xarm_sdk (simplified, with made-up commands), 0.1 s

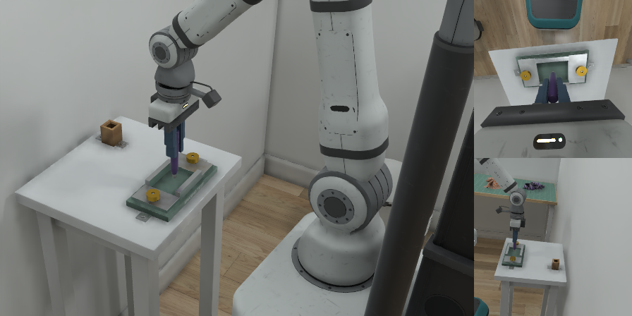R 435 0 101, 0 0 -100, -11 99 0, 15. Base. Camera -211 815 803, 43 -70 -57, -83 -55 5
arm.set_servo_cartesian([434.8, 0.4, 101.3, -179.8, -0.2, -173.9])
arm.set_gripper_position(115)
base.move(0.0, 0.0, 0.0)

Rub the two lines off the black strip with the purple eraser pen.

arm.set_servo_cartesian([433.5, 2.4, 100.9, -179.8, -0.2, -173.9])
arm.set_gripper_position(0)
base.move(0.1, 0.0, 0.0)
